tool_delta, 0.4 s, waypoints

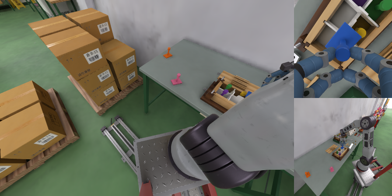R 563 347 276, 0 100 0, 6 0 100, 16, tips 19 -16 146, 18 16 146, -18 7 143, -18 -7 143. Base. Camera 519, 0 83 56, 100 0 0

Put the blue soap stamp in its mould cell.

R494454513501500499485t500509497i500488496m500498499r500502499 B500500500
